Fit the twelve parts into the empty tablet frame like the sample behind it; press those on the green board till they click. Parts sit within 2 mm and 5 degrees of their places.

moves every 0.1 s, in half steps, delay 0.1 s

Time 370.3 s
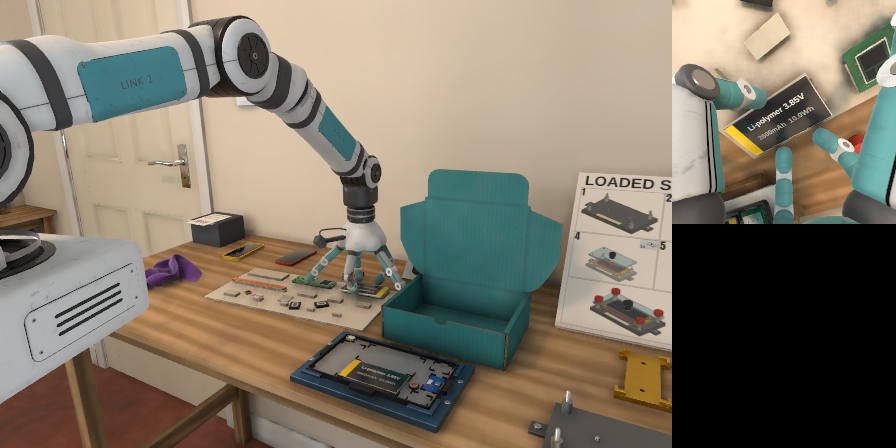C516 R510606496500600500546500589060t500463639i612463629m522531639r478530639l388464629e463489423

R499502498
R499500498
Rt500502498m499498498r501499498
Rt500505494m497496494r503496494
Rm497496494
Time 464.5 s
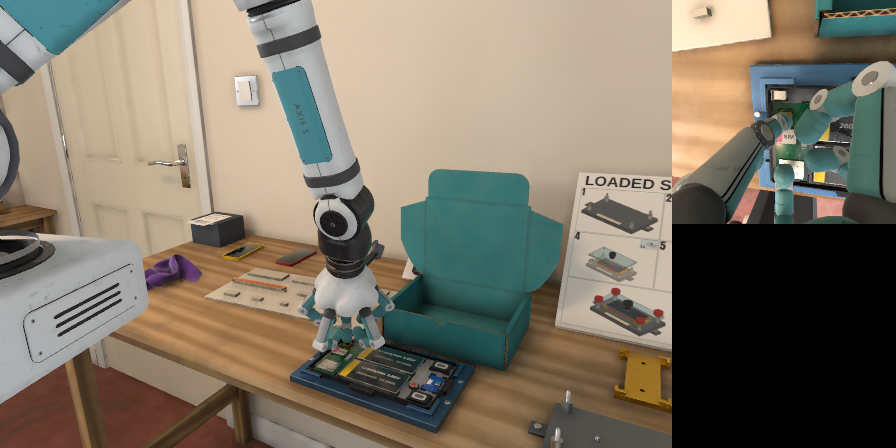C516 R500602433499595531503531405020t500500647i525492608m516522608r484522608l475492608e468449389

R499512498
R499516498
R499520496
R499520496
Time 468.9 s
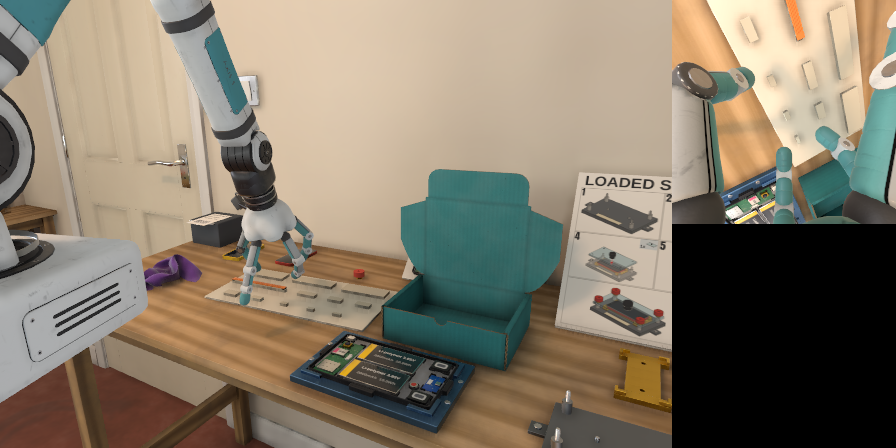C516 R468585478513594532599491486072t500447647i613463629m523532642r477532642l388464629e438442404

R453508559492424477500t500511493m494492494r506492494
R452510563487424481500t500511490m494491498r506492498
R452514568482424485500t500510488m496495499r504495499
R451520570472430493500t500510493m497496500r503496500
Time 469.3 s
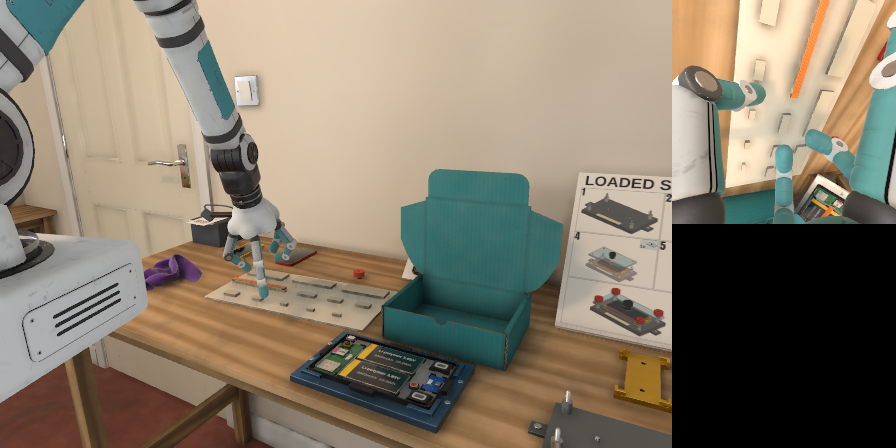C516 R457587491510594531587477543046t500462640i613463629m516522633r484522633l388464629e434447411

R451526570465436497500t500510496m497496500r503495500
R454532567464448500500t500508499
R457540560469462502500t500506500
R467538545480478503500t500505500
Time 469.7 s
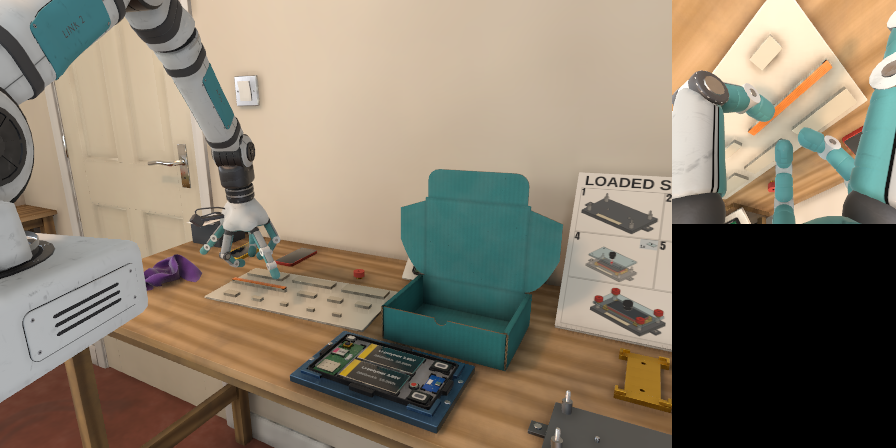C516 R446593507502599510556490582029t500474633i613463629m512517633r488517633l388464629e430463425

R482530528491490503500t500502499m499499499r501499499
R491516512t500504497i498501501m497496497r502497497l502501502
Rt500502500i500501500m500499500r500501500l499500500
Rt500502499i500501500m499499499r501499499l500500501
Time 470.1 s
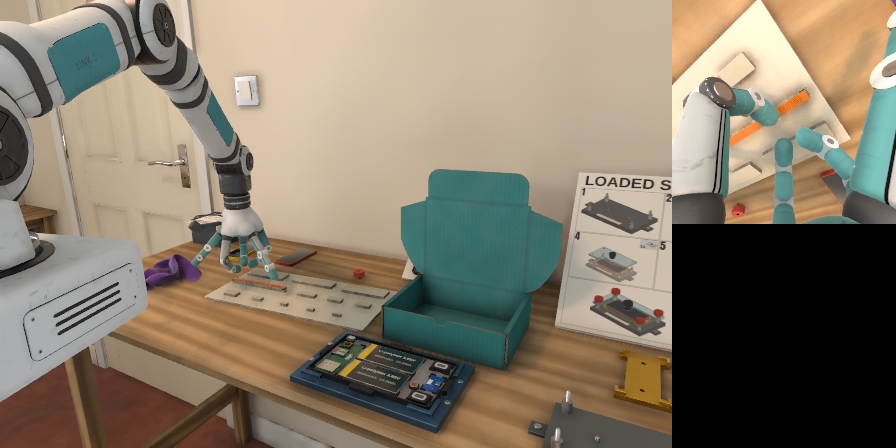C516 R441600514500600500546500589023t500479632i612463630m511515632r489515632l388464630e428477432

Rt500500501i502499499m502502501r499502501l499499499
Rt500500501m501501501r499501501
Rm501501501
Rl498499498
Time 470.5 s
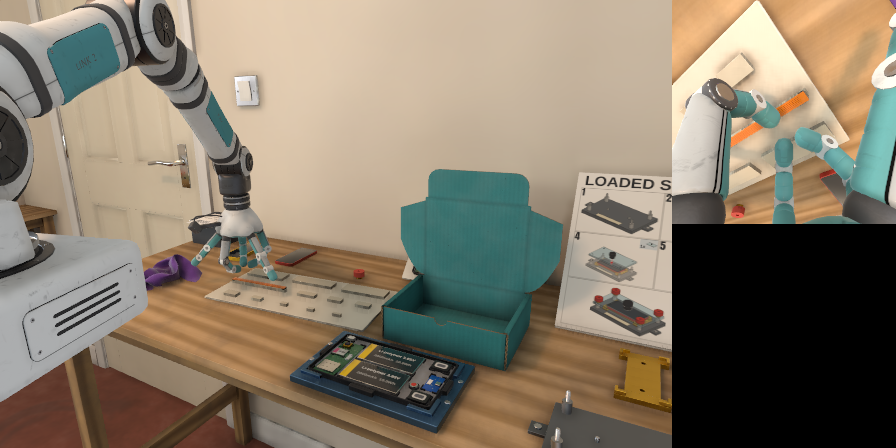C516 R441600514500600500546500589023t500480632i613463629m511515632r489515632l389464631e428477432

R504496499i501500499
Rl498500498
hold
hold
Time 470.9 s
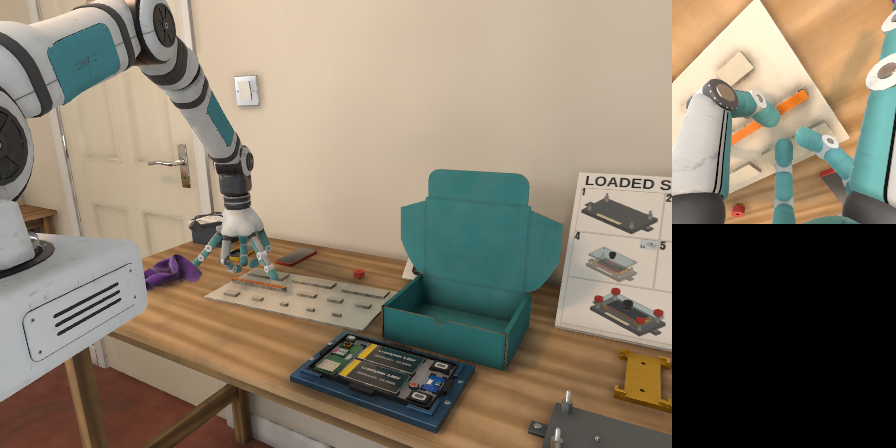C516 R441600514500600500547500589023t500480633i611464631m511515632r489516633l388463630e429477432

R492514501l498499498
R482528504l497499497
R484528503
R494520500
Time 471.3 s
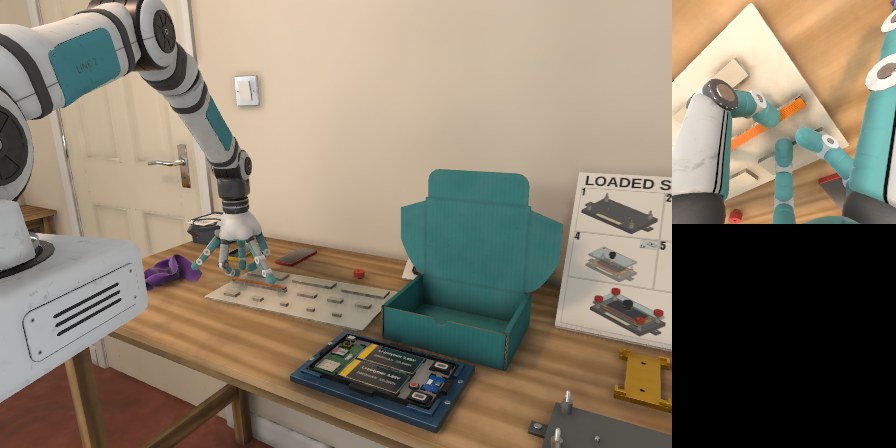C516 R439603514500600500546500589023t500480633i611464631m511515632r489516633l389464631e428480433

R499514498500498500500
R501508497
R501502497
hold
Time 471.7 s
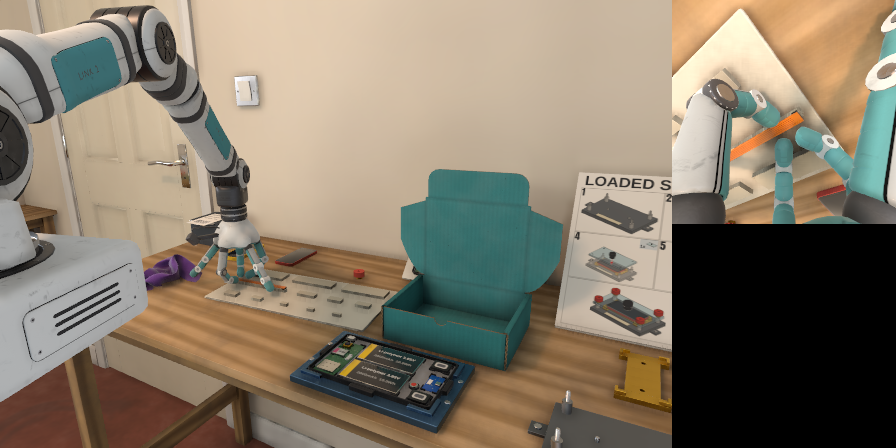C516 R438607515500600500546500589023t500480633i611464631m511515632r489516633l389464631e427483434

hold
Rt500502500m499499500r501499500l499500498
Rt500505500m497496500r503496500
Rt500505500
Rt500505500m497496500r503496500l497499497
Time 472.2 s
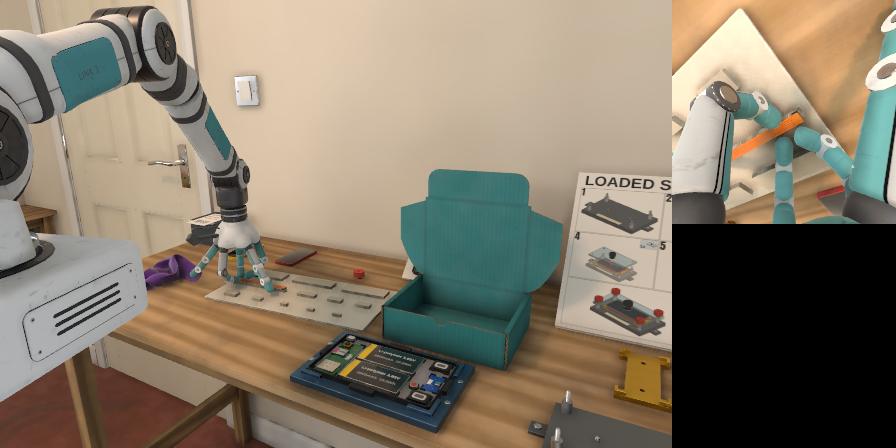C516 R438607515500600500546500589018t500483633i611464631m510513633r490514633l391465633e427483434

Rt500505500m497496500r503496500
Rt500501499i501500499m499499499r501499499
Rt500501499i500500499m499499499r501499499l498499498
Ri502499498l497499497
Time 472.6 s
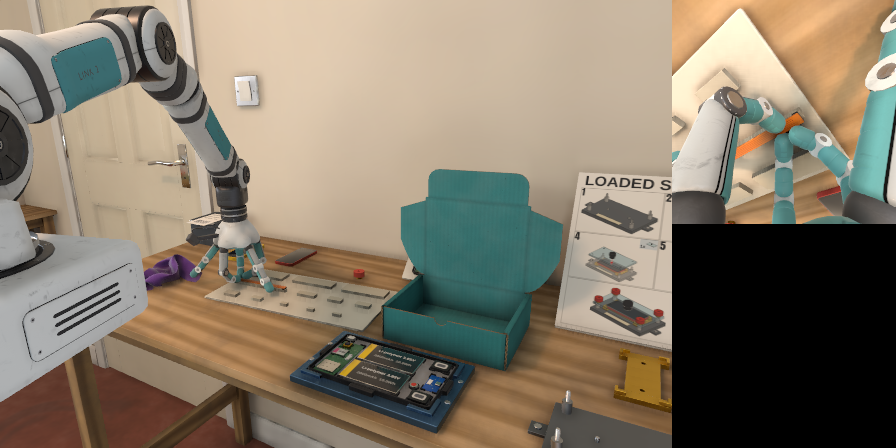C516 R438607515500600500546500589009t500488632i611464631m508510632r492510632l391465632e427483434

Rt500502500i502499498m499499500r501499500l498499498
Ri501499499
Rl499500499
Ri499500500
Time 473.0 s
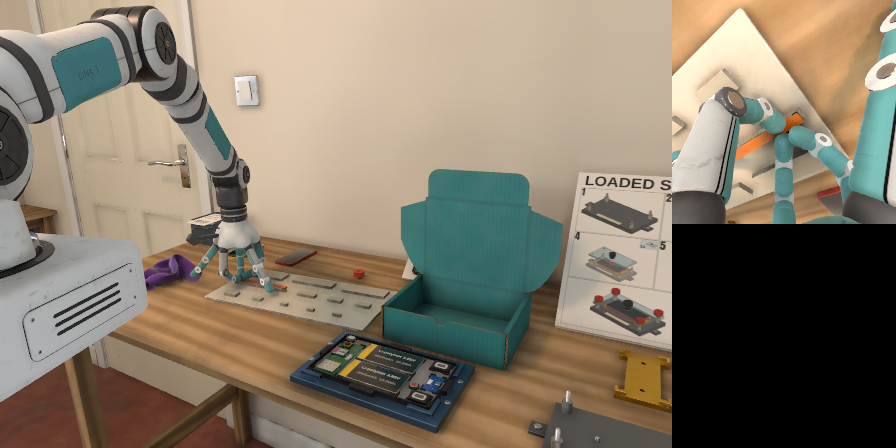C516 R438607515500600500546500589009t500488633i610464632m507510633r493510633l391465633e427483434

hold
Ri500501500
R499492498i498501502l498499498
R501482497
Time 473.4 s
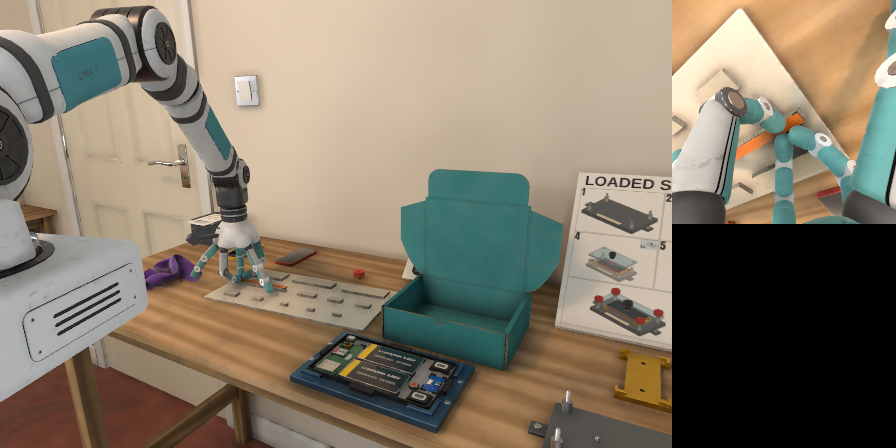C516 R438607515500600500546500589009t500488633i610464632m507510633r493510633l393465634e427483434

R506468492
R513456483502500499500
R525444464510502499500
R539438444518502496500
